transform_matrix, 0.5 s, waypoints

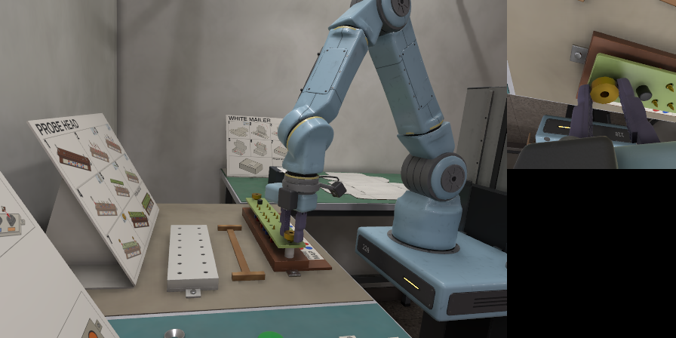R 447 120 72, -1 0 -100, 46 -89 0, 26. Base. Camera 680 713 306, -22 -96 -17, -97 22 7
matrix: 0.888 0.459 -0.011 0.447 0.459 -0.888 -0.004 0.120 -0.011 -0.002 -1.000 0.072; gripper: 0.026
base: 0.000 0.000 0.000

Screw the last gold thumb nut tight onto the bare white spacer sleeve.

matrix: 0.780 -0.626 -0.006 0.463 -0.626 -0.780 -0.003 0.119 -0.003 0.006 -1.000 0.071; gripper: 0.000
